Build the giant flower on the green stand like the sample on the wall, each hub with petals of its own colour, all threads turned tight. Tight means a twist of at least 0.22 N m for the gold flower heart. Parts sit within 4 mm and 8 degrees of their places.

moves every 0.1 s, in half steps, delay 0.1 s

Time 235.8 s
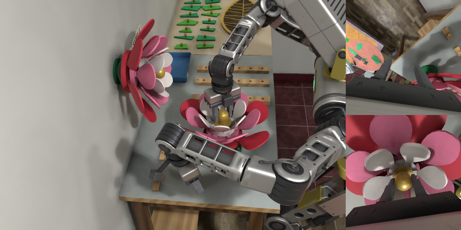C544 R523731481500600500594500533041e564665540 L497723410522597509463500593060e550680376

R500498500500510500500
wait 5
R500496500
hold
hold
R500496500500504500512
hold
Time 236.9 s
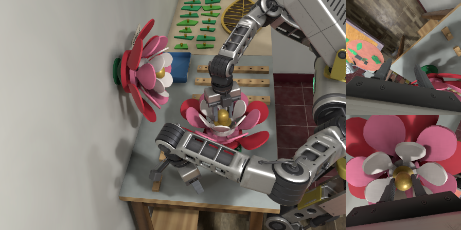C544 R523731481500600500596500528040e564664540 L497723410523597509463500593060e550680376

hold
hold
R500492500
R500474500
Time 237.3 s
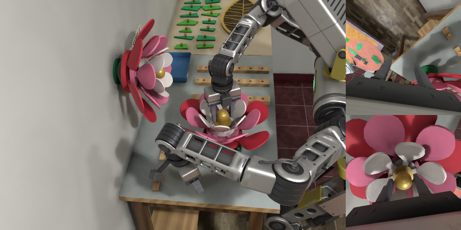C544 R523730481500600500597500526052e564664540 L497723410522597509463500593060e550680376

R500450500e513480495
R500428500e518472492
R508430510500490500500
R522450531500472500500
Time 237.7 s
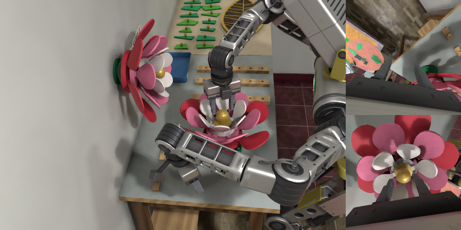C544 R523718481500600500596500527052e567659540 L497723410522597509463500593060e550680376

R537468557500448500538
R553476579500424500500
R562478591500410500500e536498606
R566480594500406500500e543506605
